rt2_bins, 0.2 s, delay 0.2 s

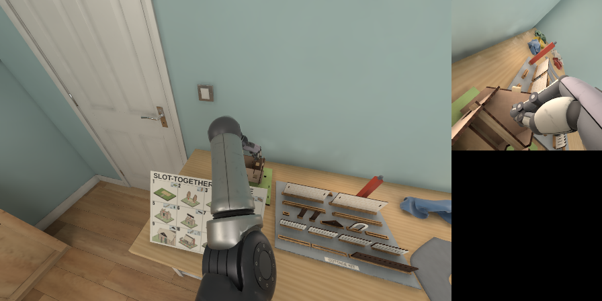R 75 -678 145, -22 -6 -97, -98 2 22, 0, tips 13 40 103, 21 40 105, 5 39 104, -9 36 48. Base. Head -75 40. Camera 73 -85 677, 20 -74 -64, -96 -27 0

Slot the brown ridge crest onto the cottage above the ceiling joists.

0 112 138 146 133 124 105 255 129 133 126 127 126 127 128 127 127 128 128 128 128 128 128 128 128
